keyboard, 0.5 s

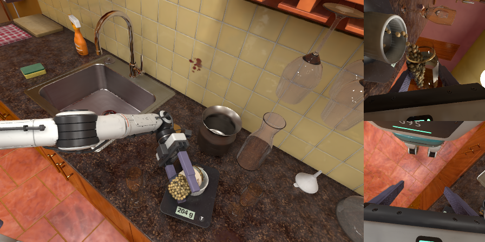R -263 373 29, 0 100 0, 9 0 100, 128. L 82 556 241, 36 13 -92, 36 -93 1, 70. Camera 677, 9 73 68, 99 -12 0

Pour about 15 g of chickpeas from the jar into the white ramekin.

L> a5 f14 s5 i10 l9 x4
